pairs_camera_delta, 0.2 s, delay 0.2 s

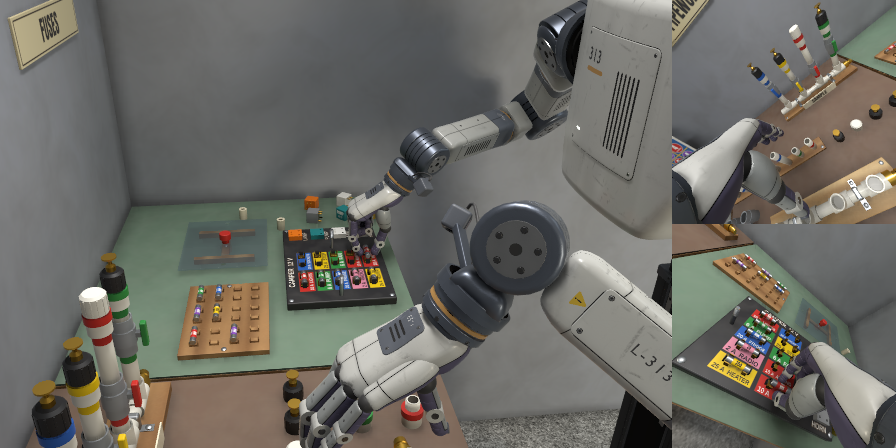R 61 50 1205, 0 89 46, -100 2 -4, 5, tips 15 33 124, 16 61 126, 6 45 62, -10 43 56, -22 41 51. L 38 189 564, 0 89 45, 99 -5 10, 96, tips 15 12 123, 21 -106 124, 4 -106 125, -13 -107 122, -28 -104 102. Base. Camera 629, 0 -89 -46

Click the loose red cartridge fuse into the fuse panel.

R: position x=+0 y=-9 z=-5 rotation rx=+0.0 ry=+0.1 rz=-0.2 grip=-1 thumb thumb_x=+0 thumb_y=+1 thumb_z=+0 index index_x=+0 index_y=-2 index_z=+0 middle middle_x=+0 middle_y=-1 middle_z=+10 ring ring_x=+0 ring_y=-2 ring_z=+9 little little_x=+0 little_y=-2 little_z=+6 | base forward=+0 left=+0 turn_left=+0.0
